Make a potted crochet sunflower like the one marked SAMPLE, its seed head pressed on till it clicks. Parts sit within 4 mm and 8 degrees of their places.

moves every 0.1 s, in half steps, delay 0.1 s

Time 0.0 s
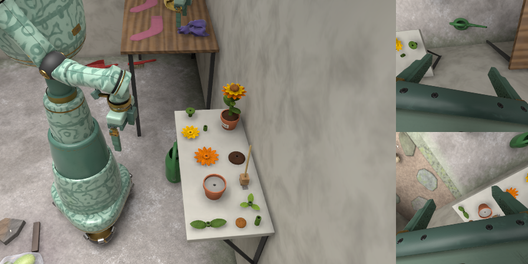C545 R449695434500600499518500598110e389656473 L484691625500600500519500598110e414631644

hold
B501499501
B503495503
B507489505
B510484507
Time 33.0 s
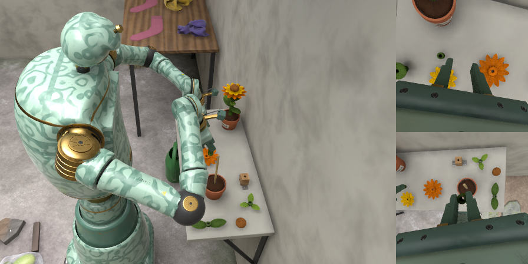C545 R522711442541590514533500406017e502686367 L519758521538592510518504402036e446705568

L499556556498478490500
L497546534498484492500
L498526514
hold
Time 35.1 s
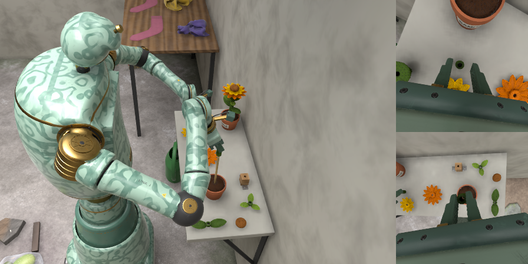C545 R528714442541590514533500406017e501691368 L519769531541590515533500406036e441707569

R500546498
R500562500
R498576500e470564499
R498582500e464566497
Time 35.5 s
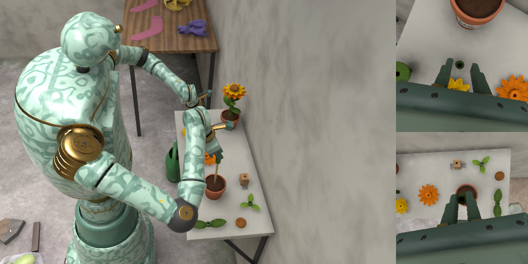C545 R528727442541590514533500406017e496702367 L519769531541590515533500406036e441707569

R500584498
R500580498
R498578500
R498568500
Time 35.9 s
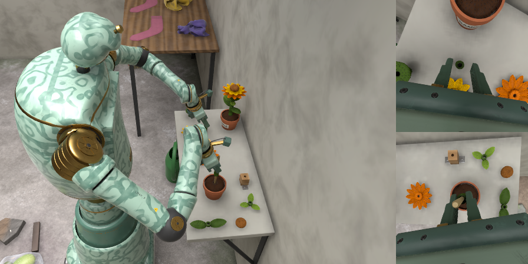C545 R528746442541590514533500406017e489713366 L519769531541590515533500406036e441707569

R500550500
R500526500
R498512500500500500512
hold
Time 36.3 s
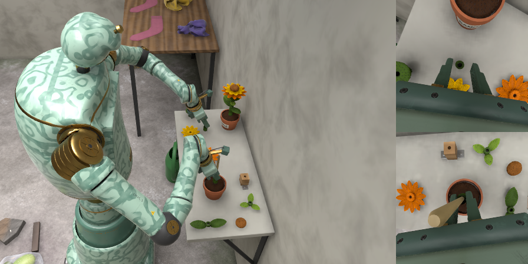C545 R528753442541590514533500406017e486715366 L519769531541590515533500406036e441707569

hold
hold
R498496498
R486486494
R474472489
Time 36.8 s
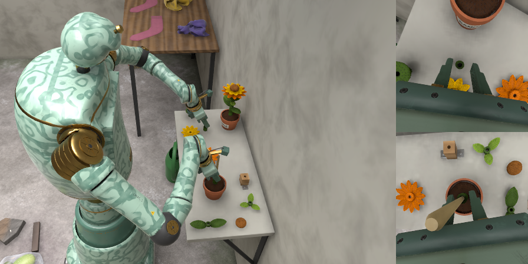C545 R528753442541590514533500406029e486715365 L519769531541590515533500406036e441707569

R466464485
R464466481500504500500
R475484463500508500500e487500472
R487504446500510502500
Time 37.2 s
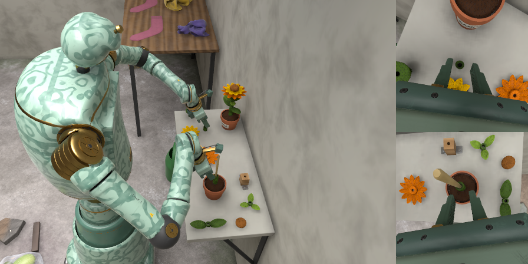C545 R521746438542590514532500405029e485714360 L519769531541590514533500406036e441707569

R498524428500516502500
R504540418500522502516
R510552418500524500500
R514558424500524500500
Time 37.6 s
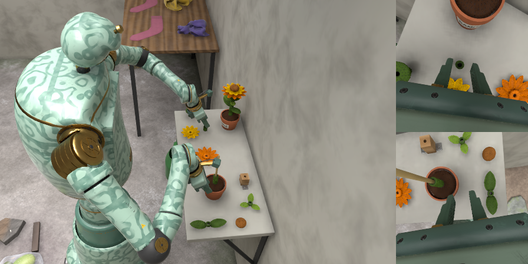C545 R521752422542590508519500402042e477714347 L519769531541590514533500406036e441707569

R514566430498522500500
R511568442498520498500
R507560462500514498500
R502546480500510498500
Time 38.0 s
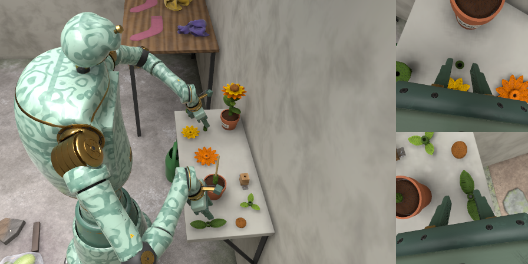C545 R524767408543590501502500400045e470715341 L519769531541590515533500406036e441707569

R500524492
R500506498
hold
hold
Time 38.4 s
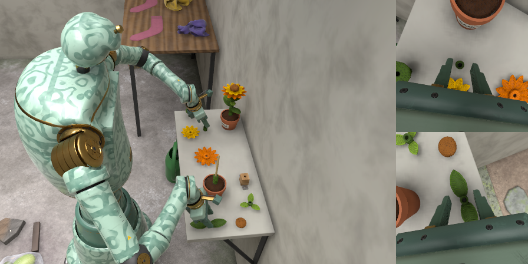C545 R524772406544590499499500400045e469716342 L519769531541590515533500406036e441707569

R500508500500500500482
R500520500
R498524500
R498522500
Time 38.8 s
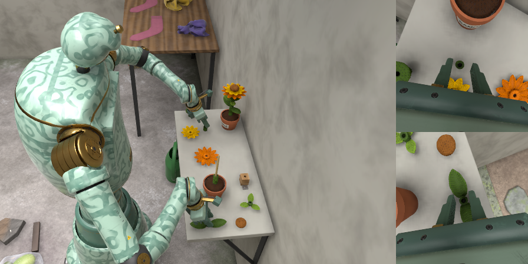C545 R524774406544590499499500400027e468716342 L519769531541590515533500406036e441707569

R500514500
R500508500
hold
hold
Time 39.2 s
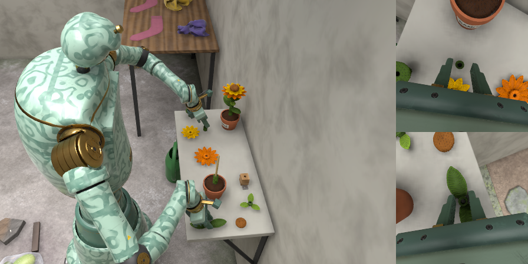C545 R524778406544590499499500400027e468717343 L519769531541590515533500406036e441707569

R500500500500500500484
hold
hold
hold
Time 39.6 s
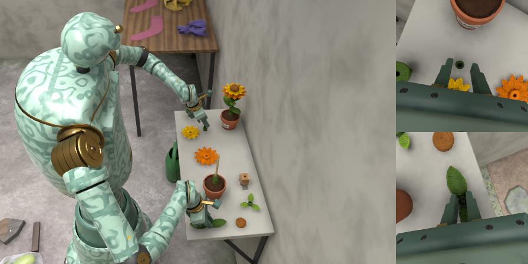C545 R524778406544590499499500400017e468717343 L519769531541590515533500406036e441707569

R498498500500500500493
hold
R500496500
R500474500500498500500
R500448500500496500500
R498422508500490502500
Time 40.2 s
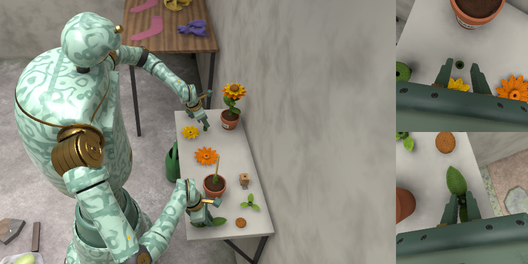C545 R524772406544590500501500400017e469715341 L519769531541590515533500406036e441707569

R498404518500484502500
R497394526500480502500
R497394534500476504500
R497398540500474502500
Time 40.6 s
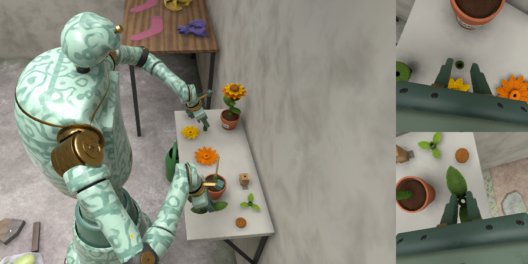C545 R523750411542590507516500401017e476708340 L519769531541590515533500406036e441707569

R495400546500474502500e547470523
R495402550500474502500
R495402556500474500500
R492408564500476498500
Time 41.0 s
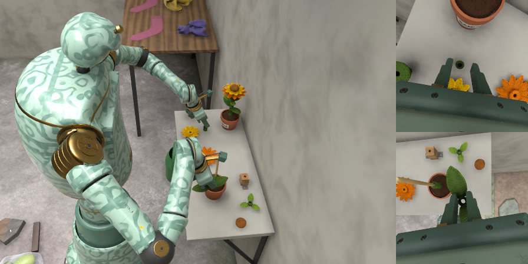C545 R522728422540591515535500406017e487700347 L519769531541590515533500406036e441707569

R490420572500478500500
R492438576500480500500
R492464574502484498500
R492490562502488498500e519508554
